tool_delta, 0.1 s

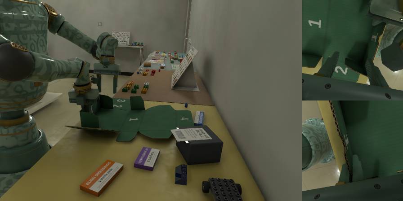R -253 370 807, 6 99 13, 99 -4 -11, 3. L -187 280 903, -1 99 -11, -100 0 10, 60. Base. Camera 1176, 2 33 94, 100 -5 0

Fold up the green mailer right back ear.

R499500504500500501497 L499541512503504500500 B500500500
